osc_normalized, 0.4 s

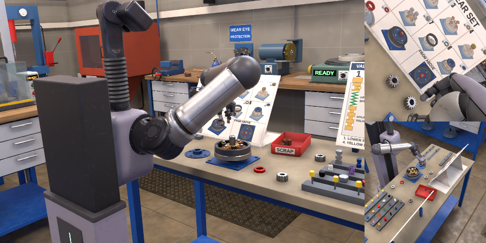R 474 -78 925, -1 0 -100, 100 0 -1, 15, tips 13 20 104, 12 59 106, 5 36 62, -8 34 55. Base. Camera -599 -863 1268, 71 66 -24, 67 -74 -6

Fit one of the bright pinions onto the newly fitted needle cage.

[0.282, 0.185, -0.290, -0.006, -0.002, -0.014, 0.63, 0.000, 0.000, 0.000, 0.000, 0.000, 0.000, 0.000, 0.000, 0.000, 0.000, 0.000, 0.000, 0.000, 0.000, 0.000]
